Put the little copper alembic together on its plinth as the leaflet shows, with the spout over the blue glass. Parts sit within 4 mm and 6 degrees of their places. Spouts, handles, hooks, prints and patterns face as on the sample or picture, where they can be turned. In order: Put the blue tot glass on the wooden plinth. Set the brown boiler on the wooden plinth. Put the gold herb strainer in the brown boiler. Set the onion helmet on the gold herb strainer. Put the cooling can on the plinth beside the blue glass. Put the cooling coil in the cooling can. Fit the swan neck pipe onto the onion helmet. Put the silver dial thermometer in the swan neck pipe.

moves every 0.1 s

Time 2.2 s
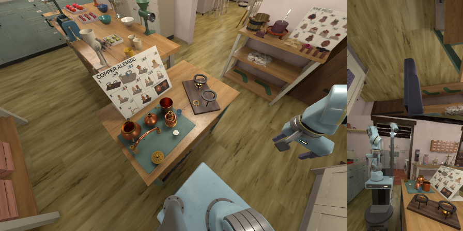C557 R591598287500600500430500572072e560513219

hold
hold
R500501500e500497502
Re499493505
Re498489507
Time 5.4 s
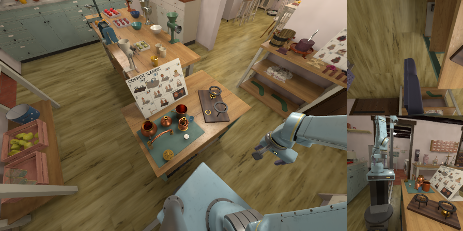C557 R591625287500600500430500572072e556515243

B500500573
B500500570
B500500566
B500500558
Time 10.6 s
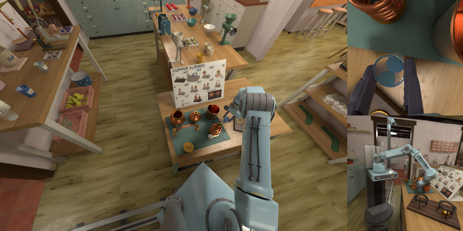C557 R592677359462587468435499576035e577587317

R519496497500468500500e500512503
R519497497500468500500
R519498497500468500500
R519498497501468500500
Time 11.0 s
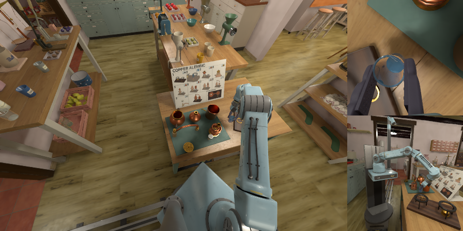C557 R601675357481587454407499536035e577591318

R520499498501468501500
R519498499500468501500
R520499498500468500500
R519499499501468500500
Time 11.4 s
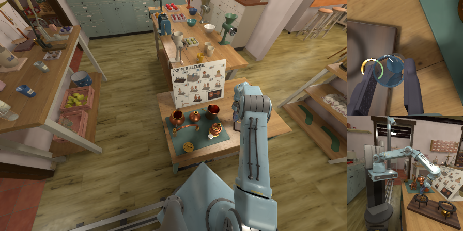C558 R609675356503587451401497489035e576590318

R519499499501468500500
R519500500500468500500
R519501500500469500500
R518502500500471500500
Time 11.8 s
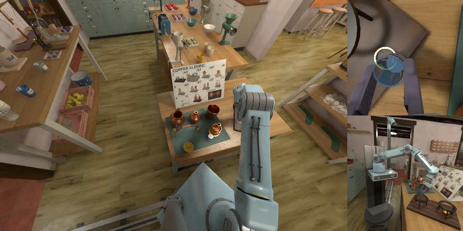C558 R618675356525587458417497444035e575585317

R516503500500473500500
R512505500500480500500
R507506501500488500500
R504504500501494500500
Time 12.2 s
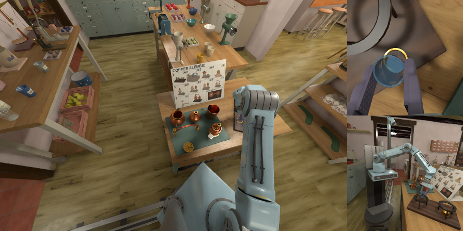C557 R623677356537587467438496422035e576582316

R501502500
hold
hold
R500501500
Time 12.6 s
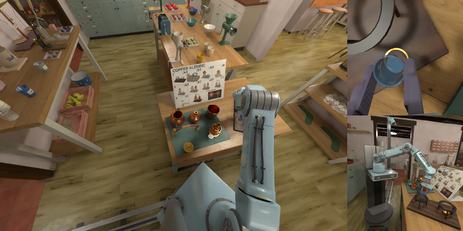C557 R623677356537587469439497420035e576582315

R500503500
R501505500499500499500
R501506500
R500506500
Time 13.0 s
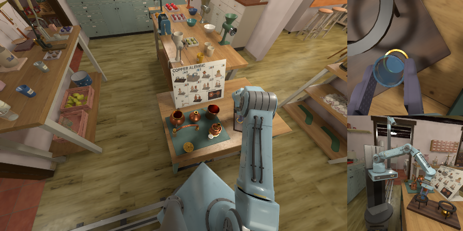C557 R624679356538587468439497420035e576584316

R500505500
R500505500
R500506500500500499500
R500505500
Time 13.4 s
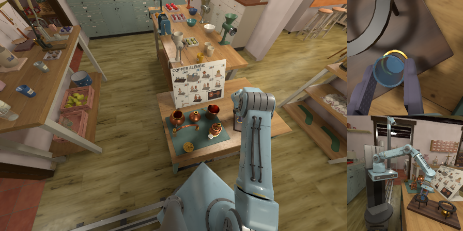C557 R624682356539586468439497420035e576586317

R500503500
R500502500
hold
hold
R500500500
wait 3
R500500500500500500510
hold
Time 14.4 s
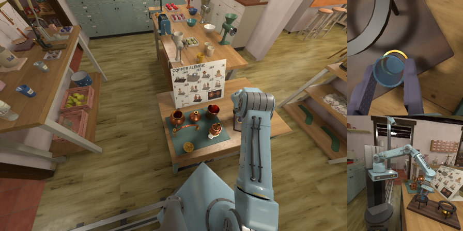C557 R624682356539586468439497420035e576586317

hold
hold
hold
R499494499
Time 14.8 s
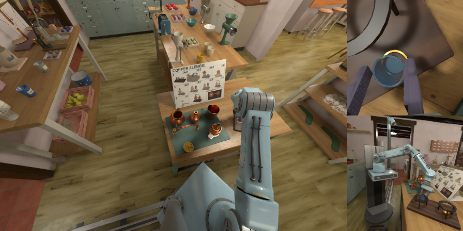C557 R624682356539586468439497420046e576586317

R498486498
R492473498500497500500
R485464499500494500496
R469465500500488499500
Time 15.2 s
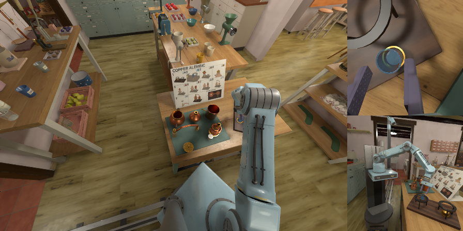C557 R620671356540586470443498418044e572576314

R454474498499483498495
R445483498499480497500
R442488498499478497497
R442492498499478497500
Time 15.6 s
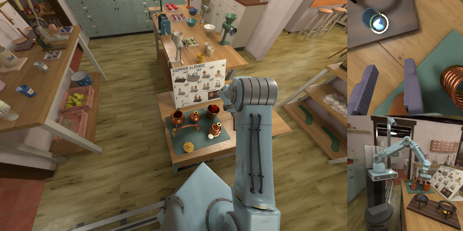C557 R598663355550584482469499405036e555562309

R442494499499479497497
R441495499500478497500
R442497499500478498496
R441498499500478498500
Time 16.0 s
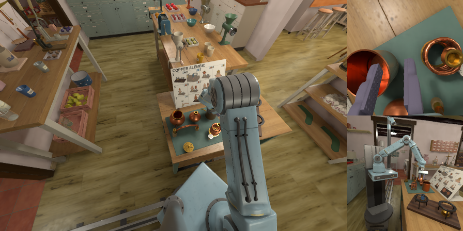C557 R572661355557582500502499400028e537556303

R441498499501479497500
R440499499501478497497
R440499499501478498494
R441500499502479498500
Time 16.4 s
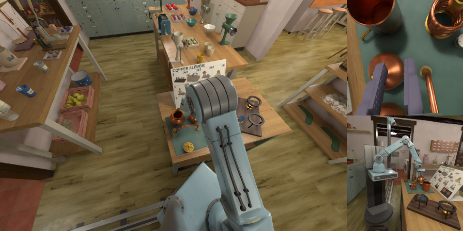C557 R547660354557580520534499406023e520554296

R439501499502478498500
R443502499501479498500
R448503499501481498497e468505484
R462505500502486499500
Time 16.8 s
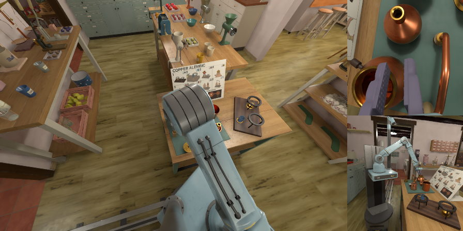C557 R522661354550577539561499421020e505555289

R475506500501491500500
R488505500500496500500
hold
hold
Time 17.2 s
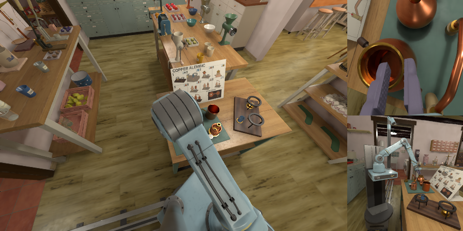C557 R515663354547577543568500426020e501556287

hold
R501506501501500500500
R501513502
R500517503
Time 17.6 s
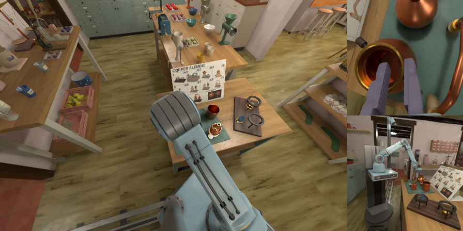C557 R515665354547576544568501426020e500558288

R500518503
R499515502
R499511501
R499505501
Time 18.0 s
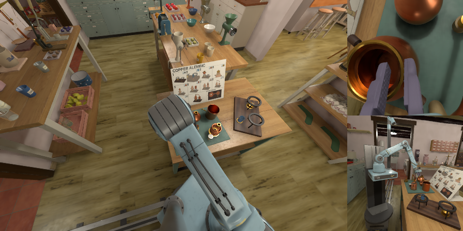C557 R515672355547576544568501426020e498564290

hold
hold
R500500499500500500480
hold
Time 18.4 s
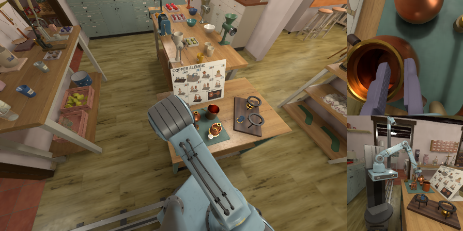C557 R514672355547576544568501426019e497564290

R500500500
hold
hold
hold
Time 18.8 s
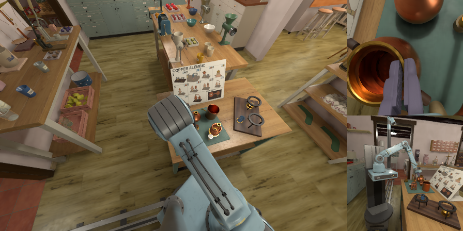C557 R514672355547576544568500426004e498564290

hold
hold
R500490500
R502478500
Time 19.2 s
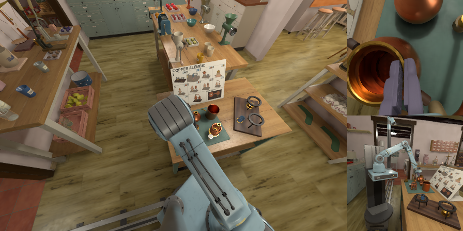C558 R515671355547577543568500426004e498563290

R507460502
R513448504501501500500
R525446507
R537452508501502500500
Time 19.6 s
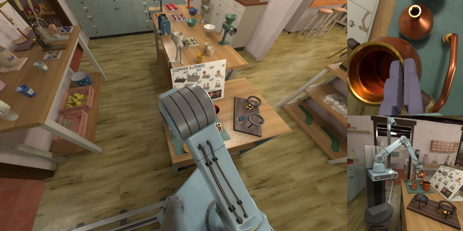C557 R521652357548576543567500426004e508549285

R549463511
R556474513501502501500
R561486514501502500500
R563493515501502500500
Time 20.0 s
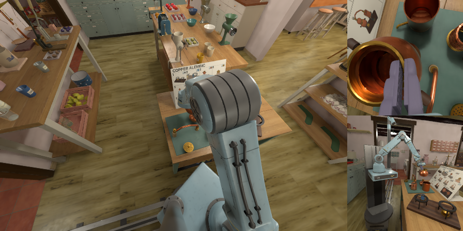C558 R544640362549576542565500424004e523541285

R561499514501502500500
R561500514501503501500
R562501513
R563501513501502500500
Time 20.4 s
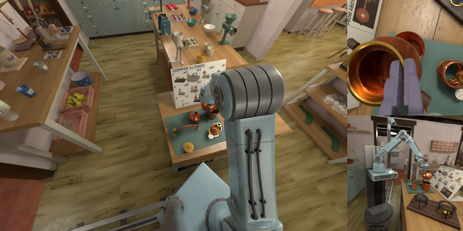C558 R571641368550577540562501422004e536543292

R563501514500502500500
R562501514500503500500
R562500514
R561500514501502500500
